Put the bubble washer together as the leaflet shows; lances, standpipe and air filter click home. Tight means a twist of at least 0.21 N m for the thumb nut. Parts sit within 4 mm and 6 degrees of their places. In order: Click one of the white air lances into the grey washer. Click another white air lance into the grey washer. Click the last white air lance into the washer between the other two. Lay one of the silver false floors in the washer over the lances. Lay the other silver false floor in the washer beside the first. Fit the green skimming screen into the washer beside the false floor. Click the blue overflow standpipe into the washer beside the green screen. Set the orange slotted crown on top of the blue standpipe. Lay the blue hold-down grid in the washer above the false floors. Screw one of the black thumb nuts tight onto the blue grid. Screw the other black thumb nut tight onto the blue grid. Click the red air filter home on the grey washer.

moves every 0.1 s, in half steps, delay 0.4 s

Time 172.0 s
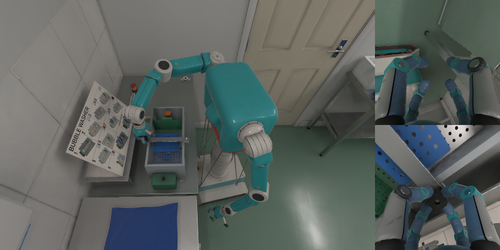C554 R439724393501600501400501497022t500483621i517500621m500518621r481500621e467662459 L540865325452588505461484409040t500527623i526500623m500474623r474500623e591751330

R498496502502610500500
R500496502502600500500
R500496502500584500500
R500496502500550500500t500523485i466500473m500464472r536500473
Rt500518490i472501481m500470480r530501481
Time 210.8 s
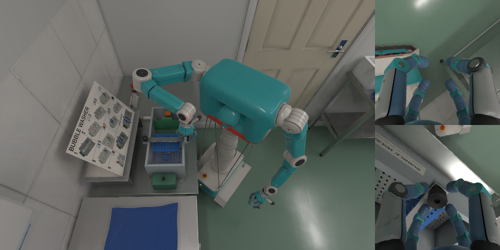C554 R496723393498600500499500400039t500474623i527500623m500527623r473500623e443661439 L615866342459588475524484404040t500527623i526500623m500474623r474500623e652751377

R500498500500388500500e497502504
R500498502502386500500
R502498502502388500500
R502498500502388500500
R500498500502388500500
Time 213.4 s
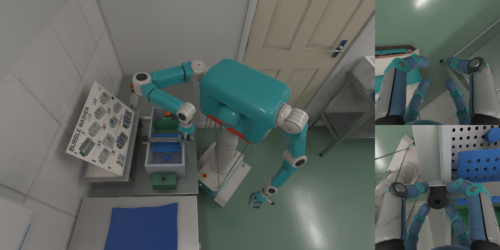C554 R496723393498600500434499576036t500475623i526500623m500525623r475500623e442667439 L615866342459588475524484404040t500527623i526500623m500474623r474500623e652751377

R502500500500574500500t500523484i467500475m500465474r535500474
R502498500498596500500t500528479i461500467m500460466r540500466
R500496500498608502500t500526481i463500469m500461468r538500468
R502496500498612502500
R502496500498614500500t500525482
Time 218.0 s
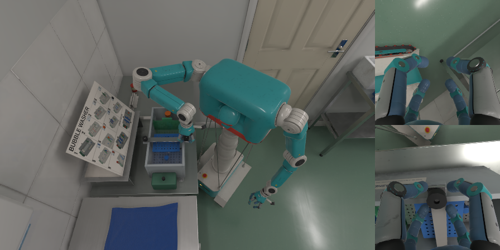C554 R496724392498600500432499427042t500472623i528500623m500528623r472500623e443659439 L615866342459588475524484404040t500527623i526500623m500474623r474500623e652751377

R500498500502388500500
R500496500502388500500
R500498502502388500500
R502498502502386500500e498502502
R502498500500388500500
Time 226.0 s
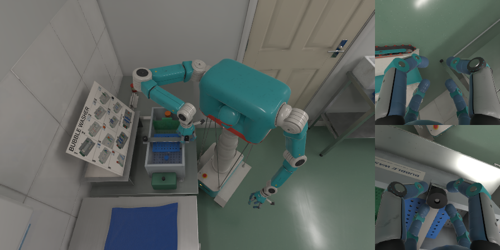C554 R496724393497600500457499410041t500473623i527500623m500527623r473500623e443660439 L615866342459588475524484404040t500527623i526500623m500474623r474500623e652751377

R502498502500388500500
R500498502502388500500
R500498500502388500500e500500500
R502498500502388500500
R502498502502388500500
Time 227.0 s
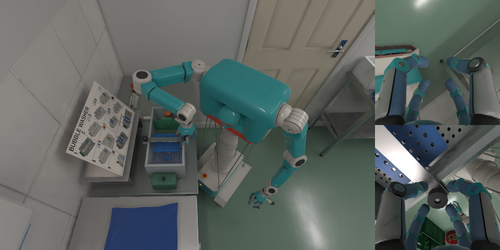C554 R496724393498600500600502508041t500473623i528500623m500527623r473500623e443664439 L615865342459588475524484404040t500527623i526500623m500474623r474500623e652751377

R500498502500388500500
R500498502502388500500e500500500
R500498500502390500500
R500498500500400500500
R500498500500412500500
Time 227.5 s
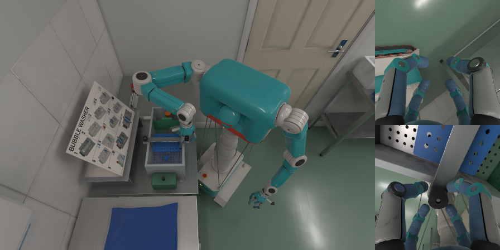C554 R496724392498600500533501594041t500473623i528500623m500527623r473500623e442666439 L615866342459588475524484404040t500527623i526500623m500474623r474500623e652751377

R500498502500434500500
R502498500500456500500
R502498500500478500500
R502496500500492500500
hold
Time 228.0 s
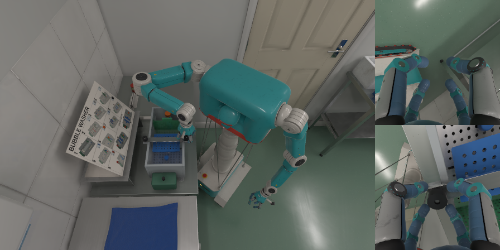C554 R496724392498600500446499584041t500473623i528500623m500527623r473500623e442667439 L615866342459588475524484404040t500527623i526500623m500474623r474500623e652751377

hold
R500498502500502500500t500503500i496500500m500496500r504500500
R500498502500504500500t500511500i489500500m500489500r511500500
R500498500500506500500t500507498i489500496m500488496r512500496
R500498500500512500500t500501500i498500500m500497500r503500500
R500498500500520500500t500501500i497500500m500498499r502500499
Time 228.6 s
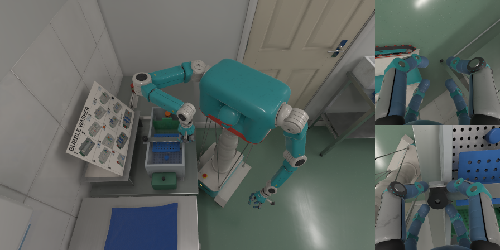C554 R496724392498600500434499575041t500473623i528500623m500527623r473500623e442667439 L615866342459588475524484404040t500527623i526500623m500474623r474500623e652751377

R502498500500530500500t500514494i481500491m500480490r520500490
R502498500500546500500t500526485i466500477m500465476r536500476
R502498500498562500500t500527482i463500471m500462471r538500470
R502496500498584502500t500521488i470500480m500469479r531500479e502488498
R500496500498602502500t500522487i469500478m500468478r533500478
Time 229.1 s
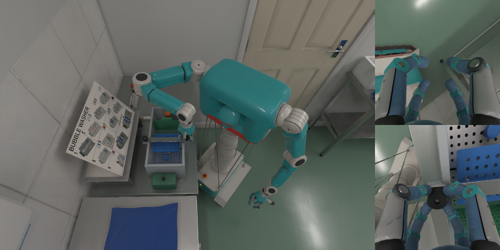C554 R496724393498600500441499581029t500479623i520500623m500521623r479500623e442667439 L615866342459588475524484404040t500527623i526500623m500474623r474500623e652751377

R500496500498610500500t500521488i470500479m500469479r532500479
R500496500498612500500t500522486i469500477m500468477r533500477
R502496498498614500500t500525484i466500474m500465473r536500473
R502496498498614500500t500520488i471500480m500470480r531500479
R500496498498612500500t500523485i467500475m500466475r534500475
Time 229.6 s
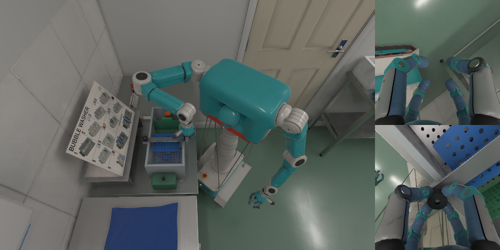C554 R496724393497600500493500600022t500482622i518500622m500518622r482500622e442666439 L615865342459588475524484404040t500527623i526500623m500474623r474500623e652751377

R500496498498612500500t500526482i464500471m500463471r537500470e500488502
R500496498498614500500t500528480i461500467m500461467r540500466
R500496498498610500500
R500496498500590500500
R500496498500570500500r539500466
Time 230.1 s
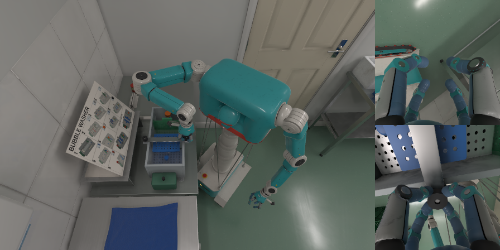C554 R496724393498600500588502548022t500482622i518500622m500518622r482500622e442665439 L615865342459588475524484404040t500527623i526500623m500474623r474500623e652751377

R500496498498558502500
R500496498498556502500
R500496498500556500500
R500496498500556500500
R500496498498556500500
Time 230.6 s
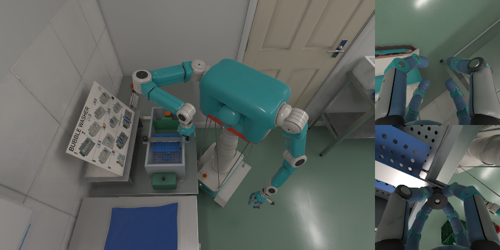C554 R496724393498600500592502462022t500482622i518500622m500518622r482500622e443664439 L615865342459588475524484404040t500527623i526500623m500474623r474500623e652751377

R500496500498556500500
R500496500498556500500
R500496498500556502500
R500496498500556502500t500526483i464500472m500464472r537500471e503490496
R500496500500556500500t500528480i462500467m500461467r539500466
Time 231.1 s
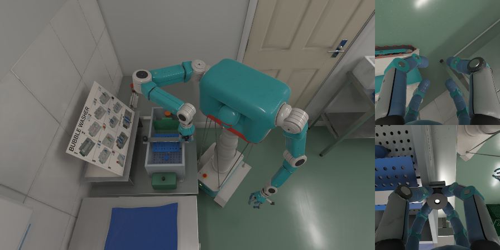C554 R496724393498600500561501421022t500482622i518500622m500518622r482500622e443663439 L615865342459588475524484404040t500527623i526500623m500474623r474500623e652751377

R500496500498556500500
R500496500498558500500
R500496500500558500500
R500496500500554500500
R500498500500496500500
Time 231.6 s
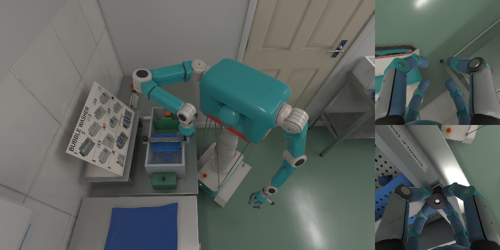C554 R496724393498600500514500401022t500482622i518500622m500518622r482500622e443662439 L615865342459588475524484404040t500527623i526500623m500474623r474500623e651751377

hold
hold
hold
hold
R500498500500506500500
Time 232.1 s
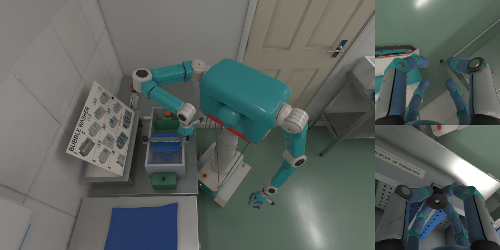C554 R496724393498600500479500402022t500482622i517500622m500518622r482500622e443662439 L615866342459588475524484404040t500527623i526500623m500474623r474500623e651751377

R500498500500514500500
R500498500500518500500
R500498500500520500500t500526482i464501471m501463470r538501469
R500498500500514500500t500527481i463501470m501462469r538501468
Rt500528480i462501468m501461467r540501466
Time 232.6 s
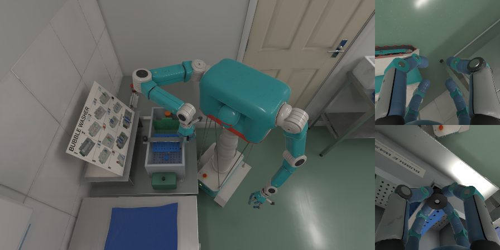C554 R496724393498600500480500402022t500482622i517500621m500518622r482500622e443662439 L615866342459588475524484404040t500527623i526500623m500474623r474500623e651751377

Rm501461467
Rm501461467
Rt500522486i468501478m501468477r533501477
Rt500508496i488500494m500487494r513500494
Rt500499500i501500500m500501500r499500500
Rt500498500i502500500m500502500r498500500
Rt500497500i503500500m500503500r498500500
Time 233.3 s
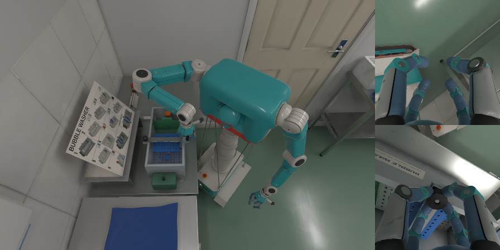C554 R496724393498600500470499405024t500481622i518500622m500518622r481500623e443662439 L615866342459588475524484404040t500527623i526500623m500474623r474500623e651751377

Rt500497500i503500500m500503500r497500500
Rt500493500i508500500m500508500r492500500
Rt500494501i507500501m500507501r493500500
hold
Rt500498501
hold
R502496502m500501500
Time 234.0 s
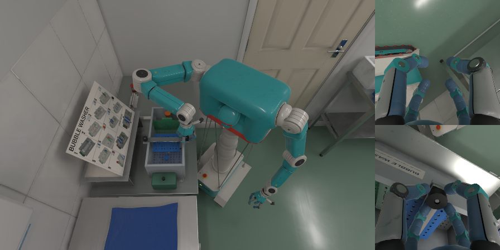C554 R496724393498600500469499405033t500476622i523500622m500523622r477500623e443662439 L615866342459588475524484404040t500527623i526500623m500474623r474500623e651751377

hold
hold
R500496500
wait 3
R490468509t500492500i508500500m500508500r492500500
R474440520
R442438543498502500500
R414452563500504500500m500503500
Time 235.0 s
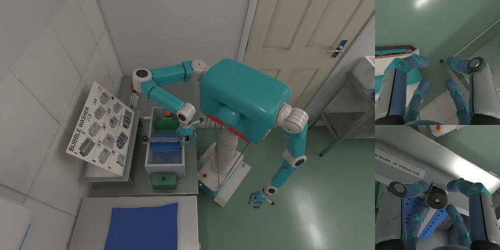C554 R496724393498600500469500405043t500472623i528500623m500529623r472500623e443662439 L615866342459588475524484404040t500527623i526500623m500474623r474500623e651751377

R398468576500504500500
R396478578e488486646
R395484580500504500500e505486641
R397484582
R398484586500504500500
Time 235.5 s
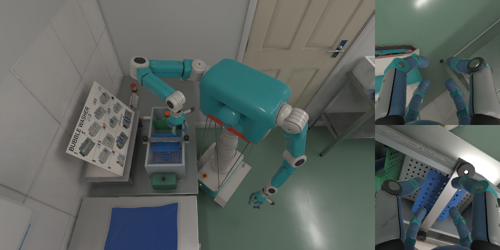C554 R484713401498600500467499405058t500464623i535500623m500536623r464500623e438656456 L615866342459588475524484404040t500527623i526500623m500474623r474500623e651751377

R402482589500504500500
R403482591500504500500
R407482594500504502500
R413482597
R416482601500502500500
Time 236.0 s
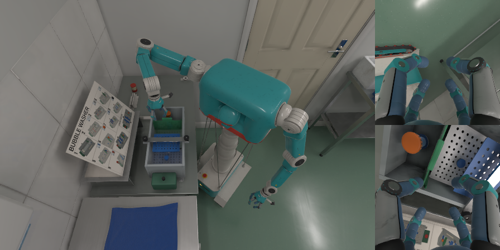C554 R453708426499600499464499407059t500464623i536500623m500536623r464500623e440653494 L615866342459588475524484404040t500527623i526500623m500474623r474500623e651751377

R419486606500504500500
R425492609
R431512610502504500500
R437532609502504500500e537498533
R444552606500504502500e530502527
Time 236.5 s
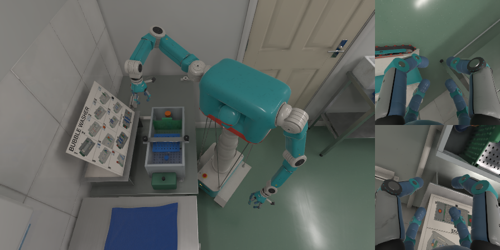C554 R429704453499600499461499408059t500464623i536500623m500536623r464500623e454650519 L615866342459588475524484404040t500527623i526500623m500474623r474500623e651751377

R448562605500504502500
R454568606
R458568606500504500500
R460568607
R462568607500504502500
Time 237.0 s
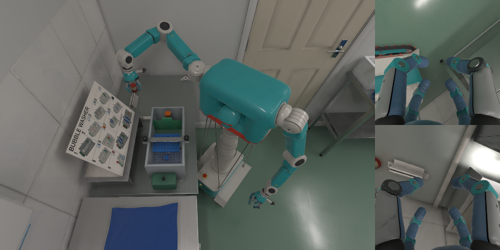C554 R413712483499600499458499409059t500464623i536500623m500536623r464500623e466648530 L615865342459588475524484404040t500527623i526500623m500474623r474500623e651751377

R464568607
R464564605502504500500
R470560596
R474552581500502500500
R481540564500502502500
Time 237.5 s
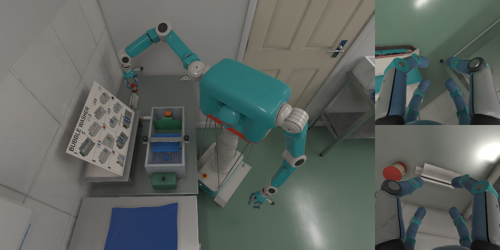C554 R402731512500600499455499411059t500464623i536500623m500536623r464500623e466648531 L615865342459588475524484404040t500527623i526500623m500474623r474500623e651751377

R486528544
R494514525
R499504508
hold
hold
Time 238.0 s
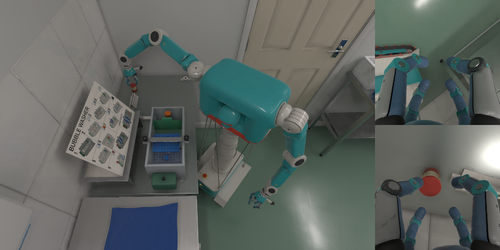C554 R395745535500600499453499412059t500464623i536500623m500536623r464500623e457654525 L615865342459588475524484404040t500527623i526500623m500474623r474500623e651751377

hold
hold
R498520500500502500500
R498542500
R498548500502502498500
R500540500
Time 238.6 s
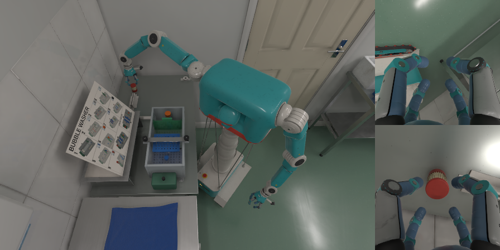C554 R395746537500600500453500412059t500464623i536500623m500536623r464500623e456656524 L615865342459588475524484404040t500527623i526500623m500474623r474500623e651751377

R502524500
hold
R500498500
hold
hold
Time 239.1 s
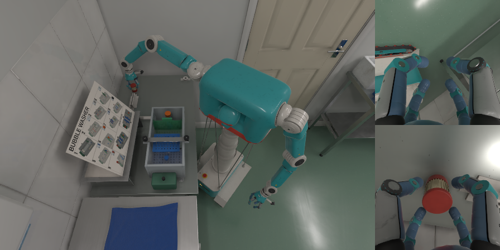C554 R394755536500600500452501412059t500464623i536500623m500536623r464500623e451660520 L615866342459588475524484404040t500527623i526500623m500474623r474500623e651751377

hold
R500496500498500502500t500509500i492500500m500492500r508500500
R498494502t500512500i488500500m500488500r511500500
R498494502t500512500i488500500m500488500r511500500
Rt500506500r510500500
Rt500503500i495500500m500494500r504500500
Rt500507498i491500497m500491497r507500498
Rt500510496i486500494m500486494r512500495
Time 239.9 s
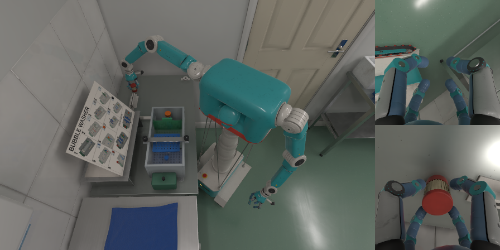C554 R394756537500600500452500412047t500471623i531500623m500531623r469500623e451661520 L615866342459588475524484404040t500527623i526500623m500474623r474500623e651751377

Rt500503498i496500498m500496498r504500498
Rt500498500i502500500m500502500r499500500
Rt500496501i504500501m500504501r497500501
Rt500496500i505500500m500505500r496500500
Rt500495500i505500500m500505500r495500500
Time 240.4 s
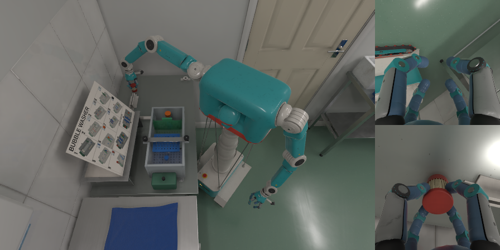C554 R394756536500600500452500412035t500476624i524500623m500525623r475500623e451661519 L615865342459588475524484404040t500527623i526500623m500474623r474500623e651751377

Rt500490500i509500500m500509500r490500500
Rt500492500m500507500r492500500
hold
hold
hold
hold
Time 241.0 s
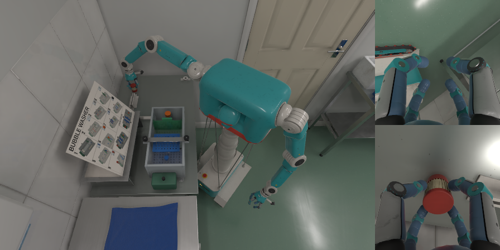C554 R394756536500600500452500412047t500470624i530500623m500530624r471500623e451661519 L615866342459588475524484404040t500527623i526500623m500474623r474500623e651751377

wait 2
R500474500
R500450500
R502444500
R502456500
R500474500
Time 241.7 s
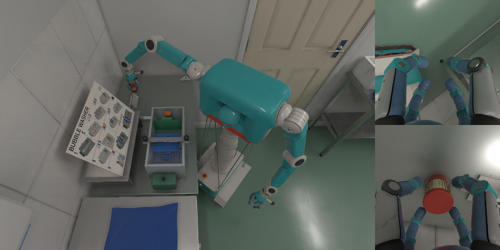C554 R394756536500600500452500412060t500463624i536500624m500537624r464500623e451661519 L615866342459588475524484404040t500527623i526500623m500474623r474500623e651751377

hold
hold
hold
hold
R502514500
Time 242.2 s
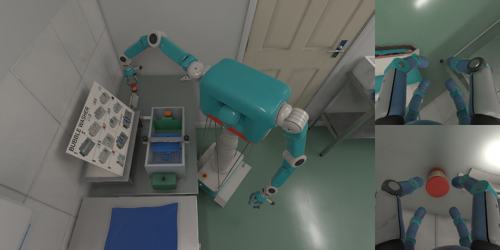C554 R394745536499600500452500412060t500463624i536500624m500537624r464500623e456656523 L615865342459588475524484404040t500527623i526500623m500474623r474500623e651751377

R504528501
R502536500
R500536502
R500532502
R502526500
R502514500
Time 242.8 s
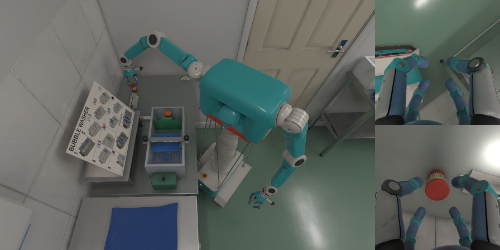C554 R394748536500600500452500412060t500463624i536500624m500537624r464500623e454657522 L615866342459588475524484404040t500527623i526500623m500474623r474500623e651751377

hold
hold
R498496500502500498500t500505500i495500500m500495500r504500500
R496494497t500513500i487500500m500487500r512500500
R496496497t500513500r512500500
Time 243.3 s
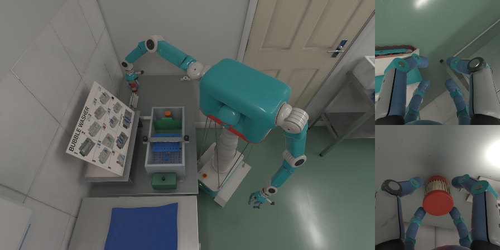C554 R395756537500600500452499412060t500463624i536500624m500537624r464500623e451661520 L615866342459588475524484404040t500527623i526500623m500474623r474500623e651751377

Ri488500500m500488500r512500500
Rt500506499i493500499m500493499r506500499
Rt500503499i497500499m500496498r502500499
Rt500514494i481500491m500480491r518500492
Rt500522488i469500482m500468482r530500483
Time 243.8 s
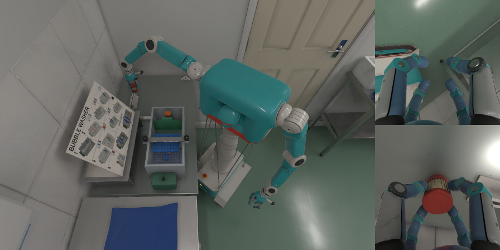C554 R394756536500600501452501412041t500474624i527500624m500528624r472500623e451661519 L615866342459588475524484404040t500527623i526500623m500474623r474500623e651751377

Rt500524487i467500480m500466480r532500481
Ri468500481r531500482
Ri468500480m500466479r531500481
Rt500523487
hold
R501492496
